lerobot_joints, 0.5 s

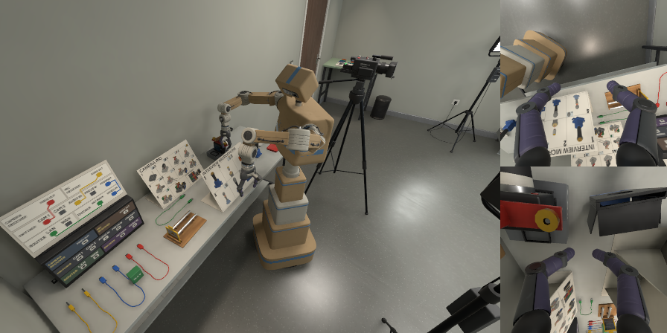R joints 80 41 -86 83 -78 -4 -2, 443 -297 1002, 6 13 -99, -68 73 5, 27, tips 0 -22 146, 0 21 146. L joints 135 43 -133 93 -80 30 -15, 399 396 1197, 0 0 -100, 83 55 0, 73, tips 0 45 146, 0 -45 147. Torso joints 650. Base. Camera 558 1231 2033, -15 -76 -63, -98 20 0
{"right_j1.pos": 80.0, "right_j2.pos": 41.0, "right_j3.pos": -86.2, "right_j4.pos": 82.6, "right_j5.pos": -78.3, "right_j6.pos": -4.1, "right_j7.pos": -2.4, "right_grip.pos": 22, "right_thumb_x.pos": 0.0, "right_thumb_y.pos": -22.3, "right_thumb_z.pos": 146.2, "right_index_x.pos": 0.0, "right_index_y.pos": 21.4, "right_index_z.pos": 146.3, "left_j1.pos": 135.3, "left_j2.pos": 42.9, "left_j3.pos": -132.7, "left_j4.pos": 93.2, "left_j5.pos": -79.7, "left_j6.pos": 30.5, "left_j7.pos": -15.4, "left_grip.pos": 58, "left_thumb_x.pos": 0.0, "left_thumb_y.pos": 45.2, "left_thumb_z.pos": 146.0, "left_index_x.pos": 0.0, "left_index_y.pos": -44.8, "left_index_z.pos": 147.0, "t1.pos": 649.6, "forward.pos": 0.0, "left.pos": 0.0, "turn_left.pos": 0.0}

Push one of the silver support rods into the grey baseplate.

{"right_j1.pos": 82.0, "right_j2.pos": 20.6, "right_j3.pos": -103.4, "right_j4.pos": 53.6, "right_j5.pos": -72.1, "right_j6.pos": 3.2, "right_j7.pos": -8.4, "right_grip.pos": 22, "right_thumb_x.pos": 0.0, "right_thumb_y.pos": -22.4, "right_thumb_z.pos": 146.2, "right_index_x.pos": 0.0, "right_index_y.pos": 22.6, "right_index_z.pos": 146.9, "left_j1.pos": 135.4, "left_j2.pos": 43.1, "left_j3.pos": -132.6, "left_j4.pos": 93.6, "left_j5.pos": -79.8, "left_j6.pos": 30.5, "left_j7.pos": -15.3, "left_grip.pos": 59, "left_thumb_x.pos": 0.0, "left_thumb_y.pos": 45.0, "left_thumb_z.pos": 145.8, "left_index_x.pos": 0.0, "left_index_y.pos": -44.7, "left_index_z.pos": 146.7, "t1.pos": 649.9, "forward.pos": 0.0, "left.pos": 0.0, "turn_left.pos": 0.0}
